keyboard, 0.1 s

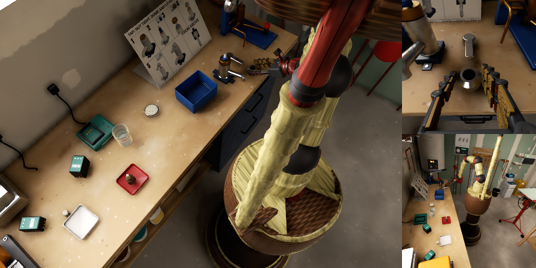R 240 1114 963, -65 58 49, 61 0 80, 54. Base. Camera 2048, -2 88 47, 100 2 0

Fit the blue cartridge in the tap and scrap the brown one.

> d1 r11 x9
